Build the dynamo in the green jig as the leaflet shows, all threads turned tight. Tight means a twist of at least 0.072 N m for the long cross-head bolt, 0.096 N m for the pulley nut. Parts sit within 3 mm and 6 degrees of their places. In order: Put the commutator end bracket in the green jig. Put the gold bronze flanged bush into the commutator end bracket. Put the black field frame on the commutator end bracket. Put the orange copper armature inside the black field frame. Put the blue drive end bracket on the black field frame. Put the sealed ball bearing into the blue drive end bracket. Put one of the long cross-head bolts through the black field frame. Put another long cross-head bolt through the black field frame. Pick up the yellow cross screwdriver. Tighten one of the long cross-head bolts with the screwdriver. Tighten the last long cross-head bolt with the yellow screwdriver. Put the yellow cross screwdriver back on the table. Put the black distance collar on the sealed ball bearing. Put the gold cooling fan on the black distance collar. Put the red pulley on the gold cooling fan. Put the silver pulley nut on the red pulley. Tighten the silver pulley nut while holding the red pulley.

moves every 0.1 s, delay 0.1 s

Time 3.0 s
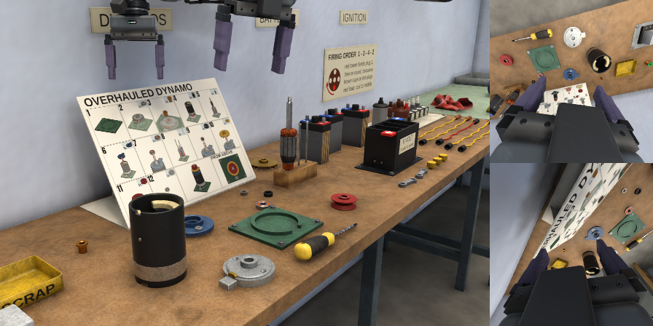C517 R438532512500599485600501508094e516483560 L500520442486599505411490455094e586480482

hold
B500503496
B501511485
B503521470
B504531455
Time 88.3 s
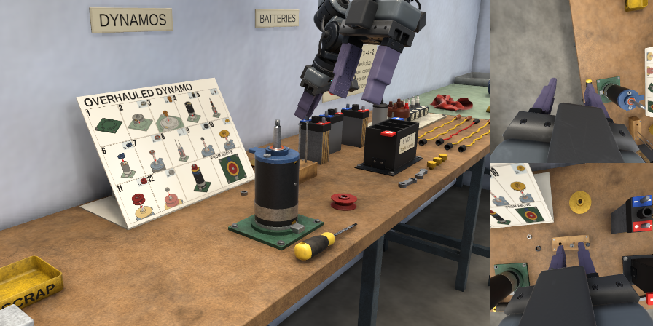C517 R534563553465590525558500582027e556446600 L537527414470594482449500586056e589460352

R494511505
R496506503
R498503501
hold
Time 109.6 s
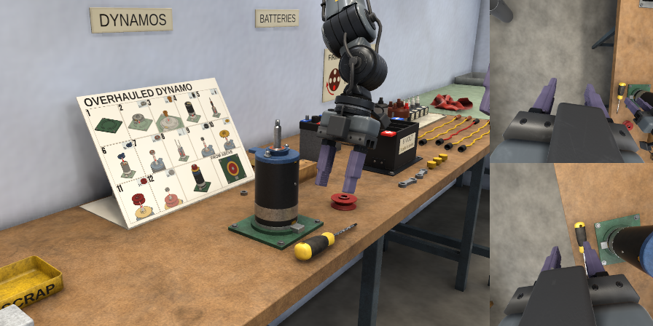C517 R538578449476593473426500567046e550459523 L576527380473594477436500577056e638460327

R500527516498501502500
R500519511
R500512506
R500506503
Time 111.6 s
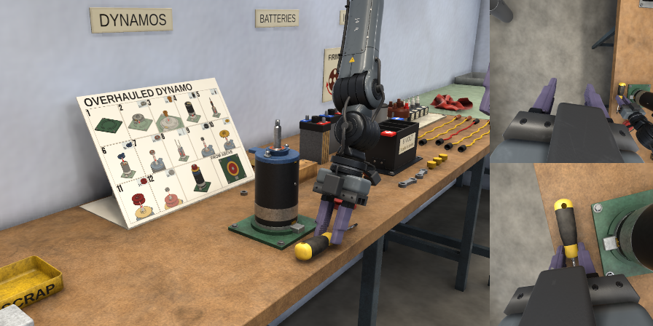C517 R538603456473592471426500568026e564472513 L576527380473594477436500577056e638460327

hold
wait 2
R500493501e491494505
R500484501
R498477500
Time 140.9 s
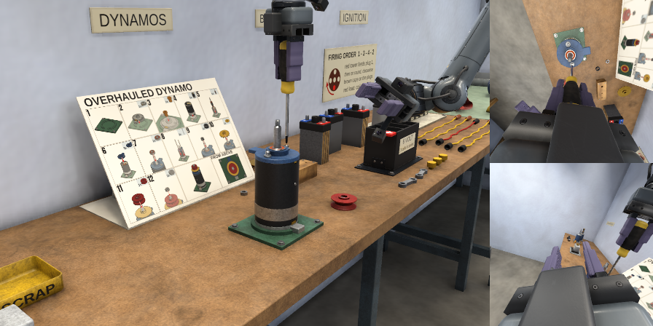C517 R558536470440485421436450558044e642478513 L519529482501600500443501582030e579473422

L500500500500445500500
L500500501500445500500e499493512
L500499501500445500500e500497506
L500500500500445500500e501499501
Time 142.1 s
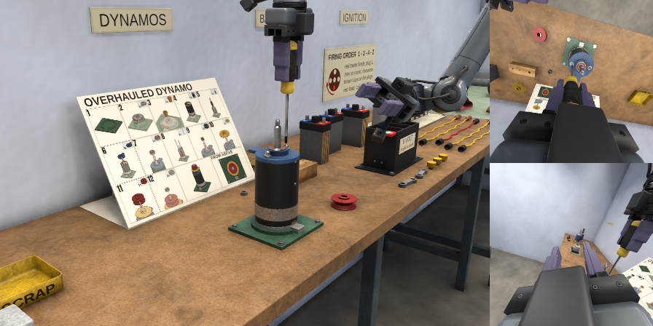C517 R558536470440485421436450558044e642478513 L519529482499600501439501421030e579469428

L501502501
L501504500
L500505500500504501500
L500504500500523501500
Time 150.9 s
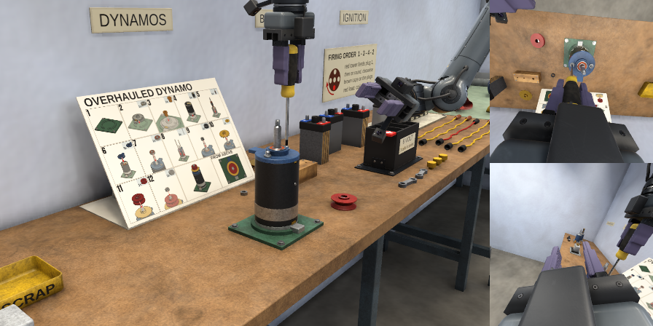C517 R558536470440485421436450558044e642478513 L519531482500600502416501446030e580471426

L501503500500556501500
L501503500500557501500
L500503499501557500500
L500503499501558500500
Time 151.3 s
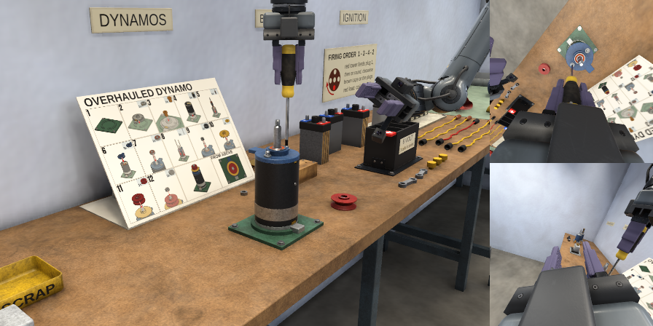C517 R558536470440485421436450558044e642478513 L519531482501600501402501518030e581473422

L501503500501557501500
L501503500501557501500
L500503500501557500500
L501503500501557500500
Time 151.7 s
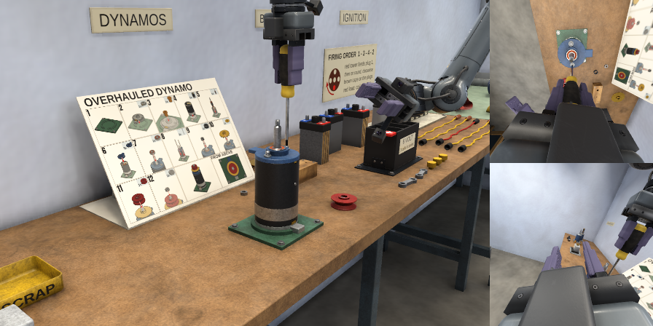C517 R558536470440485421436450558044e642478513 L519531482502600500450501586030e582475419

L501503500501557500500
L501503500501557500500
L501503500500557500500
L501503500500557500500
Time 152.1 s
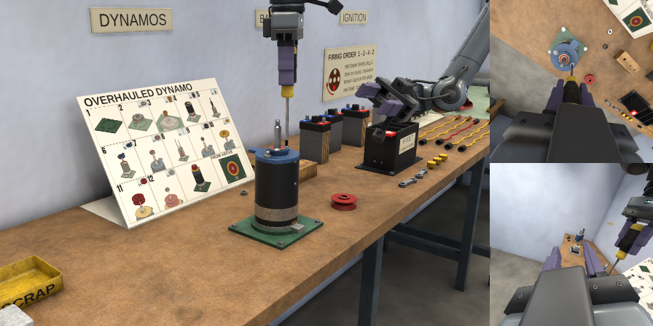C517 R558536470440485421436450558044e642478513 L519531482501600498533501594030e581475418

L500503499501557500500
L500503499501557500500
L501503500500557500500e491496501
L501503500500557500500
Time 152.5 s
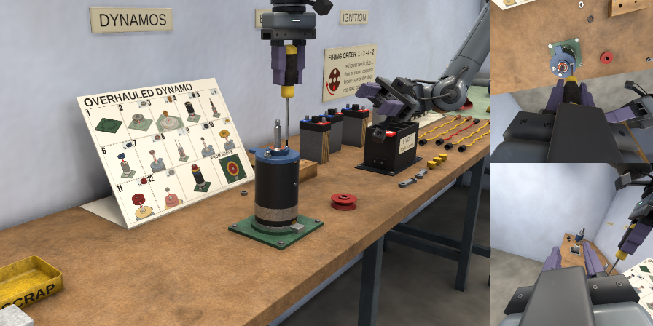C517 R558536470440485421436450558044e642478513 L519531482500600498596501526030e579474418

L500503500500557500500
L500503500500557500500
L500503499500557500500
L501503499501557501500
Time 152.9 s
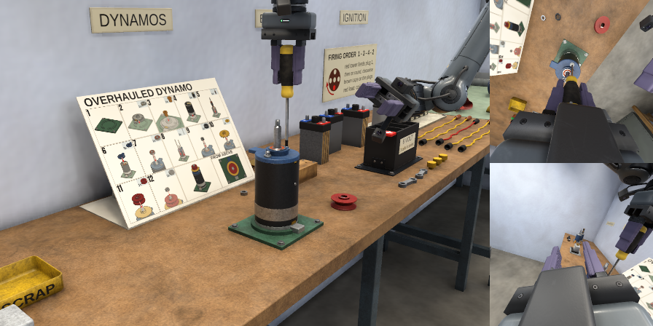C517 R558536470440485421436450558044e642478513 L519531482499600498588500453030e575472419

L501503499500557501500
L501503500500557501500e485492498
L500503500500557500500e494498497
L501503499500557500500e500501497
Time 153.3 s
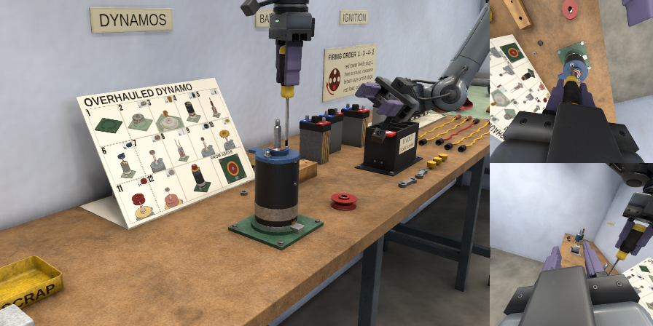C517 R558536470440485421436450558044e642478513 L519531483499600500511500401030e568468420

L501503499500557501500e500502496
L501503499500557500500e500502497
L500503500500553500500e501502498
L501503500500533501500
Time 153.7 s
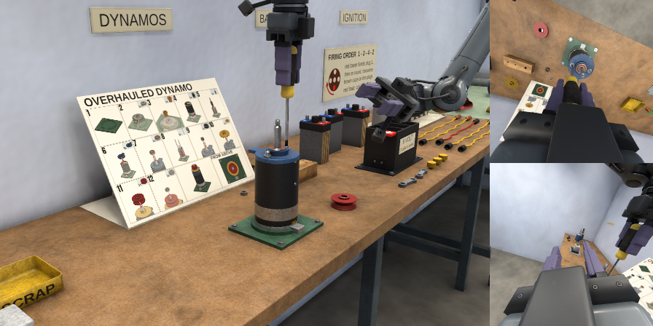C517 R558536470440485421436450558044e642478513 L519531483500600501434501425030e569468420

L501503499501512501500
hold
hold
L500499500500495501500
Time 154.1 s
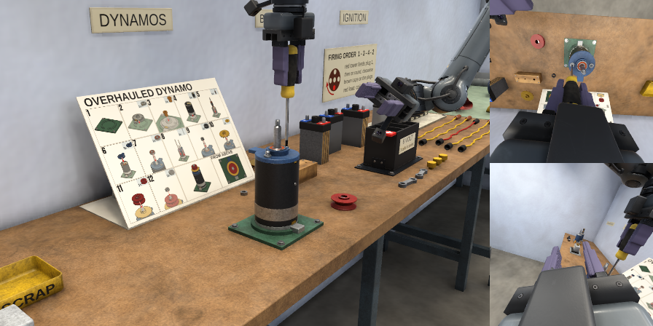C517 R558536470440485421436450558044e642478513 L519531482500600502426501433030e568468420

L500496500500487501500
L500495500500471500500
L499496500500456500500
L500498500500449500500
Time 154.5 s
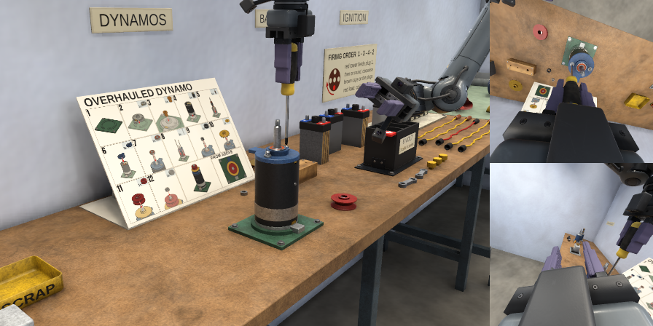C517 R558536470440485421436450558044e642478513 L519529482499600501460501408030e573471420

L500500500500447500500
L500500499500447500500
L500499499500448501500
L500500500500448501500
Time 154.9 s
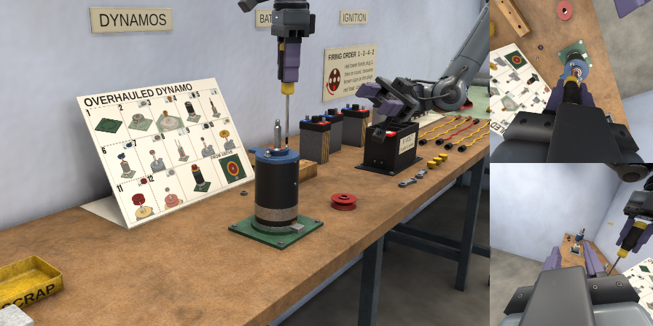C517 R558536470440485421436450558044e642478513 L519529482498600500539501408030e578474418

L500500500500448500500
L500500500500448500500
L500500500500448500500
L500500499500448500500
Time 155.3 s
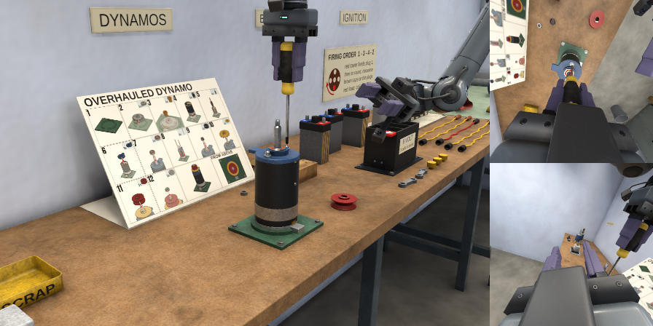C517 R558536470440485421436450558044e642478513 L519529482499600499593501464030e581476417

L500500499500447500500
L500500500500447500500
L500499500500448500500
L500499500500448500500
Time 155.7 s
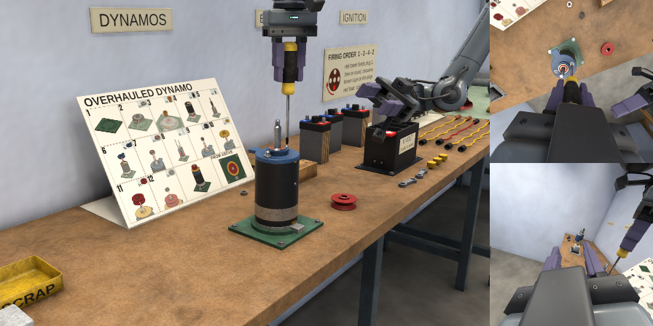C517 R558536470440485421436450558044e642478513 L519529482500600499591501542030e582476417

L500499500499451500500
L500500500499470500500
L500500501500490500500
L500500500
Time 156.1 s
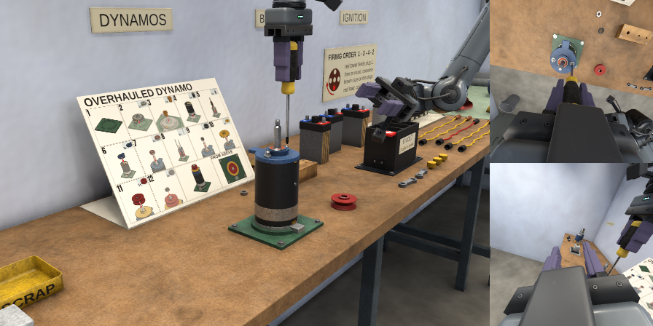C517 R558536470440485421436450558044e642478513 L520529482501600498561501579030e581475418

hold
hold
L499502500500500500500
L499503500
L499503501
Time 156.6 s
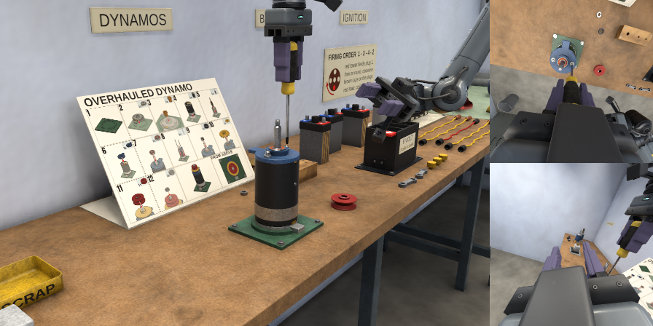C517 R558536470440485421436450558044e642478513 L519530482501600498561501579030e581475418

L499504501500504500500
L500504500500524500500
L500503500501545500500
L500503500501554501500
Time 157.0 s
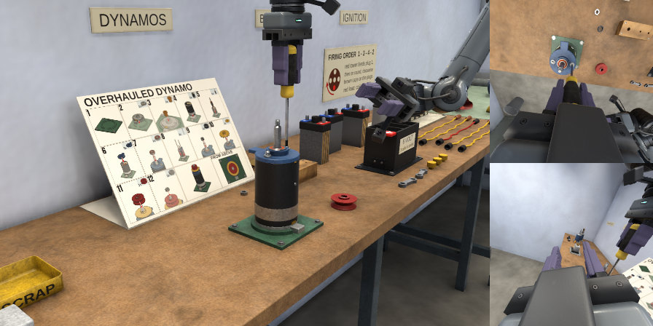C517 R558536470440485421436450558044e642478513 L519531482501600498573501569030e581475418

L500503500500556501500
L499503500500556501500
L499503500500556500500
L500503500500557501500
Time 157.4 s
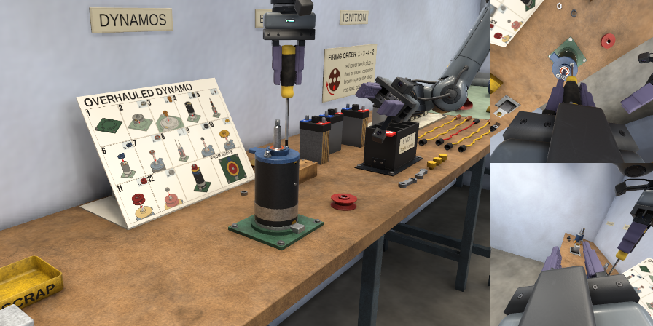C517 R558536470440485421436450558044e642478513 L519531482500600498600500493030e580475417

L500503500501557501500
L499503499501556501500e496499498
L499503500501556501500
L500503500500557501500
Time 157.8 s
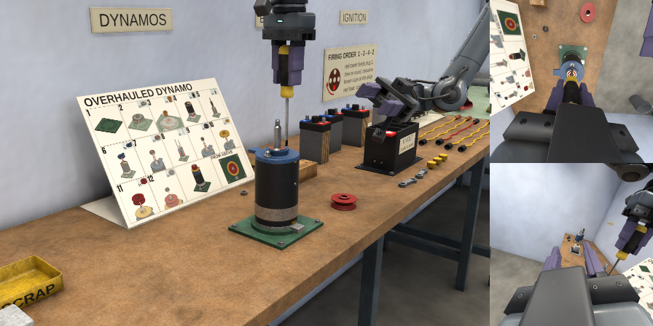C517 R558536470440485421436450558044e642478513 L519531482499600500560500420030e578474418

L500503500501553501500
L500503500501533501500
hold
hold
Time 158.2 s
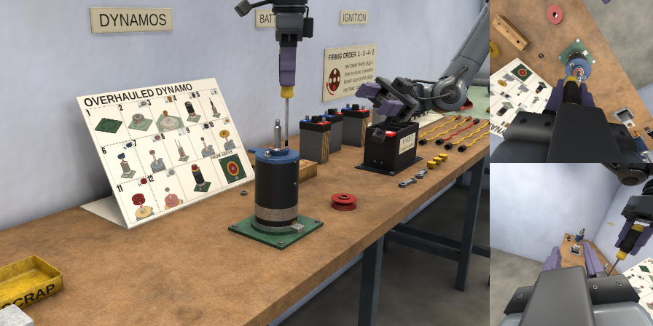C517 R558536470440485421436450558044e642478513 L519531483500600501493501400030e574472419

L500499499501496501500
L500495499501487501500
L499494500500470501500
L499497501499454500500
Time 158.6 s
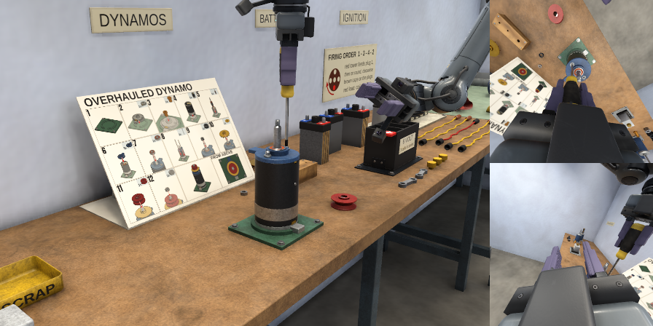C517 R558536470440485421436450558044e642478513 L519530482498600501507501400030e577473419

L500499500500447500500
L500499500500446501500
L501500499500446500500
L500499500500446500500
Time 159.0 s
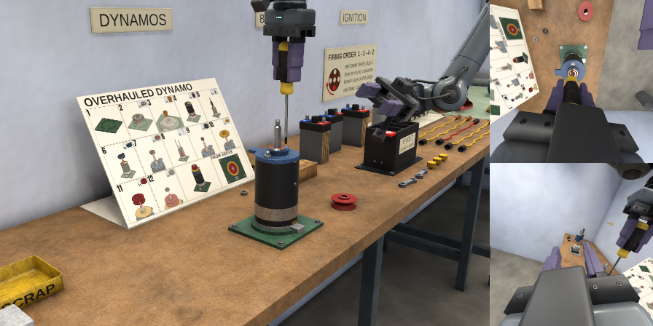C517 R558536470440485421436450558044e642478513 L519529482498600499577501436030e580475417

L500499500500446500500
L500500499500450500500
L501500499500469500500
L500500500
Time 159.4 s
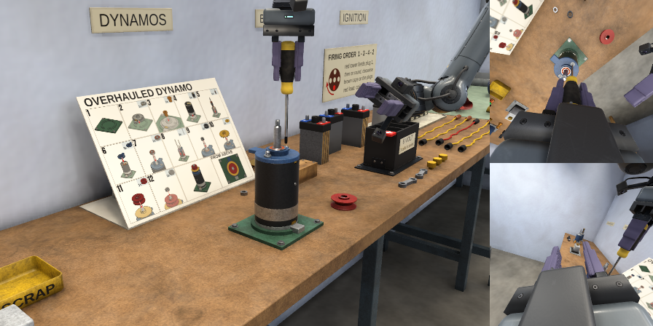C517 R558536470440485421436450558044e642478513 L519529482499600499600501501030e581476417

L499500500500499500500
hold
hold
L501501501
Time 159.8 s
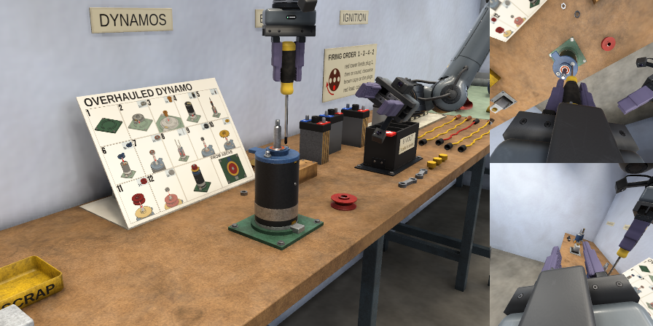C517 R558536470440485421436450558044e642478513 L519529482499600498599501510030e581476417

L501502501499500500500
L500504501
L499504500500503500500
L500504500500520500500
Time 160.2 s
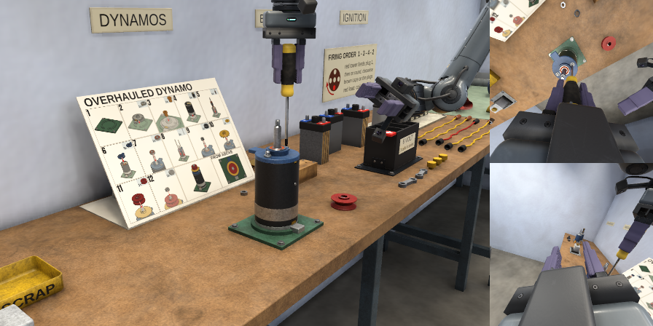C517 R558536470440485421436450558044e642478513 L519531482499600498600501508030e581475417

L500503500500537500500
L499502500500544500500
L500502500500546501500
L500502500500547501500
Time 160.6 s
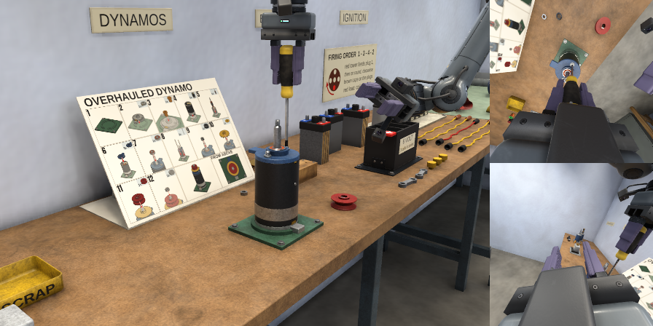C517 R558536470440485421436450558044e642478513 L519531483499600498587500450030e579475417

L500502500501547501500
L499502500501547501500
L500502500500545500500
L500502500500529500500
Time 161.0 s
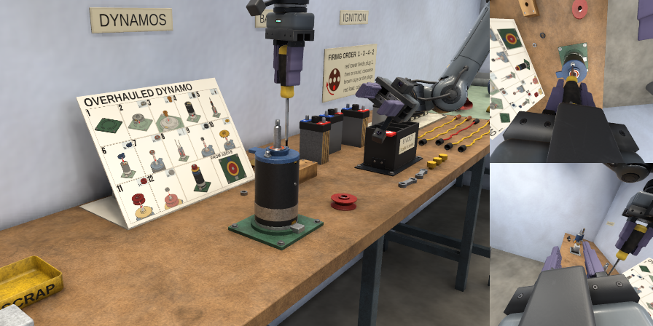C517 R558536470440485421436450558044e642478513 L519531483498600500536501407030e577473418

hold
hold
hold
L501502500500501500500
L501502500500499500500
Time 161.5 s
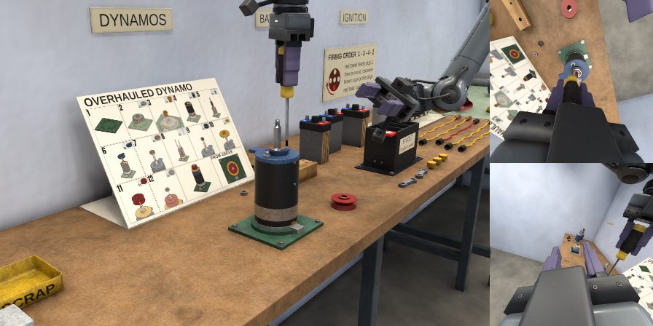C517 R558536470440485421436450558044e642478513 L519531483498600500529501404030e576473418

L501501500500497500500
L501501500500496500500
L501500500500495500500
L501500500500495500500
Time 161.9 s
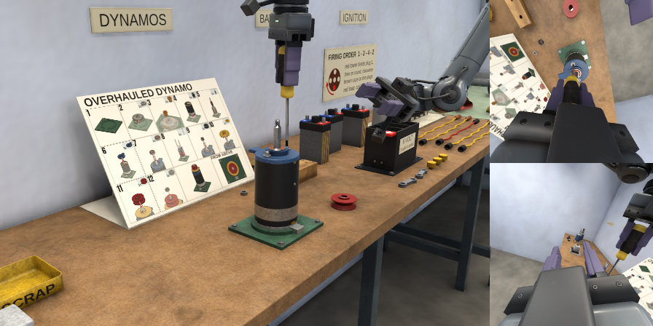C517 R558536470440485421436450558044e642478513 L519531483497600500533501406030e576473418

L500498500500496500500
L500496500500496499500
L499492501500493499500
L497490502500487500500
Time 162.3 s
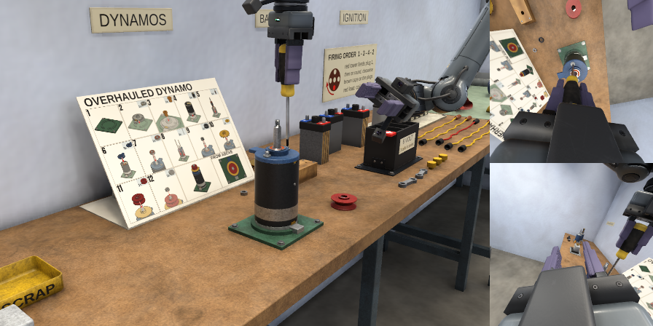C517 R558536470440485421436450558044e642478513 L519529483498600500542501409030e577474419

L494490503500473501500
L492492503500459500500
L491495503500452500500
L490498502500448501500
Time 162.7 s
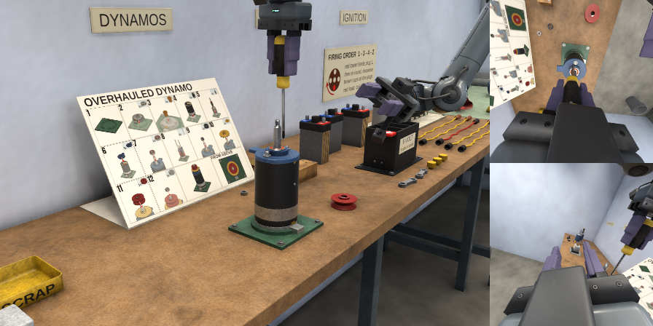C517 R558536470440485421436450558044e642478513 L516526484498600499583501445030e577473420

L491499500500446501500
L492500498500447500500
L492500497500447500500
L491500496500446500500
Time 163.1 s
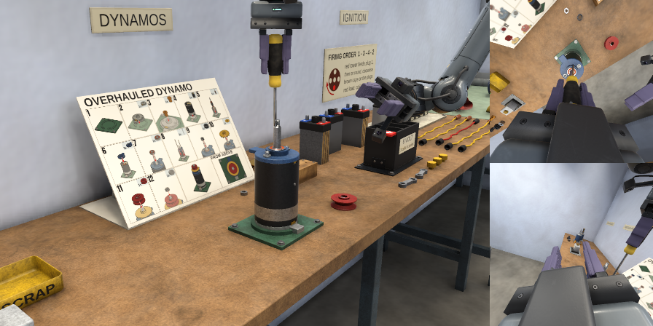C517 R558536470440485421436450558044e642478513 L512526484499600498599501514030e576472420

L491499495500446500500
L492499495500447500500
L494500495500447500500
L495500494500446500500
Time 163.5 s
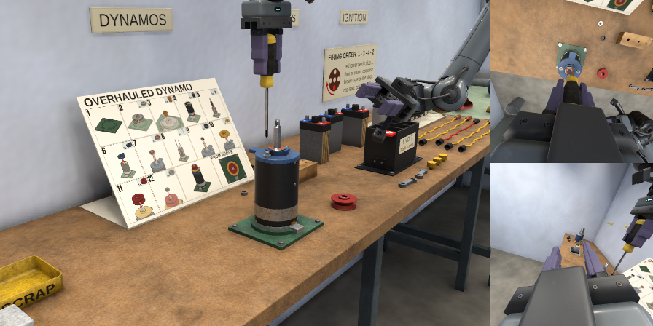C517 R558536470440485421436450558044e642478513 L508526481502600498548501587030e574471421

L496500493499446500500
L497500492499447500500
L497499492500446500500
L498500491500446500500e497496505
